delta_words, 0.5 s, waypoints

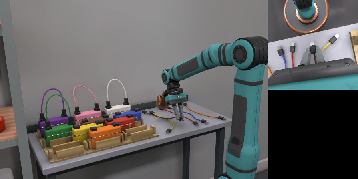R 226 586 1523, 17 91 -37, -88 -2 -47, 19. Base. Camera 645, -1 27 96, 100 3 0

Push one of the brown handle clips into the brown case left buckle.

R left 71 up 174 away 106 tipaway 16 ccw 21 tipleft 16 close 19 B500500500
